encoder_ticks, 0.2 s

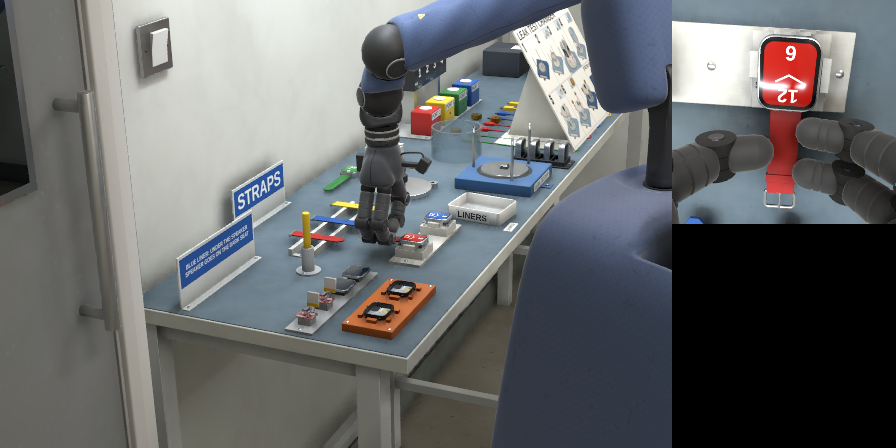R joints 131 24 -127 106 -65 30 47, 743 -121 29, -1 -3 -100, -49 87 -2, 13, tips 0 -19 159, 15 17 161, -15 17 160. Torso joints 446. Base. Camera -744 993 768, 77 -52 -36, -57 -82 -3
3534,2321,607,3253,1307,2392,2580,13,0,-19,159,15,17,161,-15,17,160,446,0,0,2048

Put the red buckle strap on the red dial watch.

3534,2320,608,3254,1307,2390,2581,0,0,-7,152,15,7,156,-15,8,155,446,0,0,2048
